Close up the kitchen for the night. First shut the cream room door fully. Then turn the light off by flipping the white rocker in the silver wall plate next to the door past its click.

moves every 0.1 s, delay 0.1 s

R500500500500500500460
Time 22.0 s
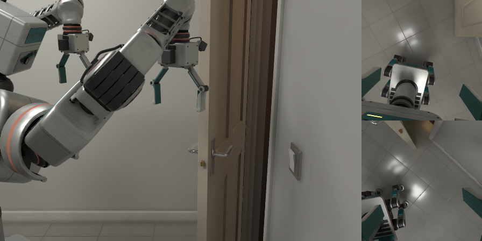C515 R497560507500600500579500439144e466530437 L406557583500600500579500439144e339516628

R501501505500499498460
R501502512500496496460
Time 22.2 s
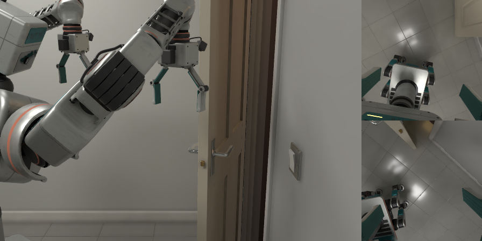C515 R497560507500600500579500439142e466530437 L406557583500600500579500439144e339516628

R502504525499492492460
R502506537498488488460
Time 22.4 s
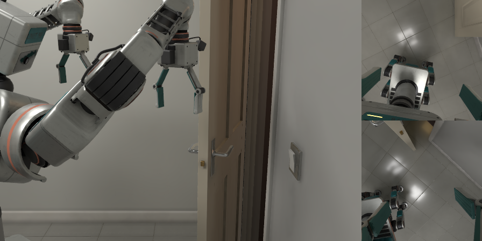C515 R497560510503600500581497441104e467530439 L406557583500600500579500439144e339516628

R502508548498485485460
R502509554498483483460
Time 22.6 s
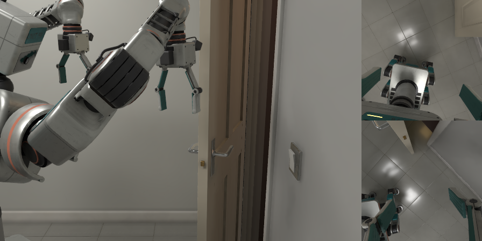C515 R498561516511599498584490447104e469528443 L406557583500600500579500439144e339516627

R502510557499482482460
R502510559499482482500
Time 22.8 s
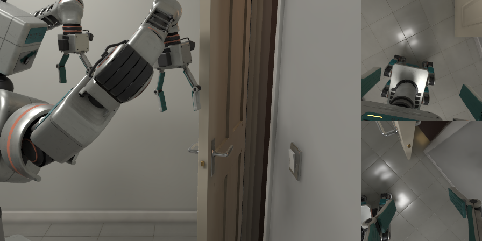C515 R498563525520598498587481455104e471526448 L406557583500600500579500439144e339516627

R502510560499482481500
R502509560499481481460
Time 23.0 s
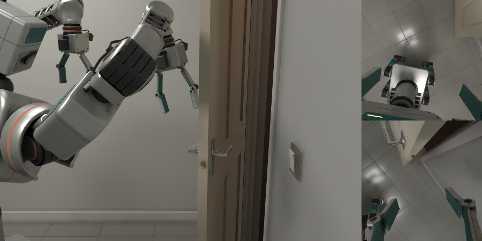C515 R498564534530596499589472464068e472523453 L406557583500600500579500439144e339516627

R503509560499481481460e508488538
R505509560499481482460
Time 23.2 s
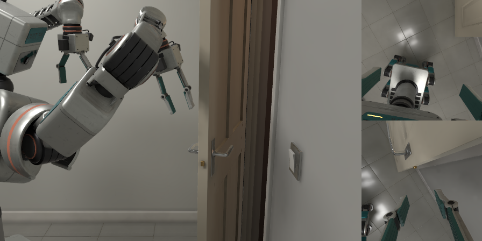C515 R499566543539592501589463473040e472521459 L406557583500600500579500439144e339516627

R507509560499481482460
R510508559499481482500
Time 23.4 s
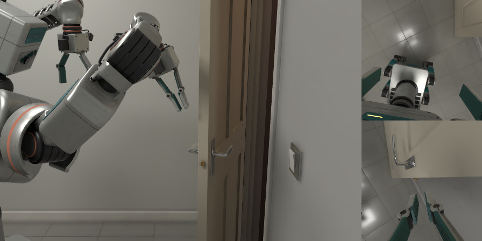C515 R500567552547588504587454482000e474519465 L406557583500600500579500439144e339516627

R514507553499482483500
R519506545499485485500
